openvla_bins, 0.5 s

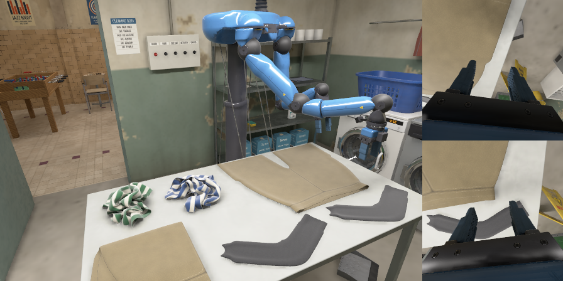R 669 61 1043, 3 92 39, 92 -18 35, 60. L 635 -60 1384, 13 98 17, 92 -18 35, 60. Base. Camera 1476, -3 -92 -39

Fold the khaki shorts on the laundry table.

128 133 130 128 128 128 163 128 134 131 128 128 128 163 128 128 128
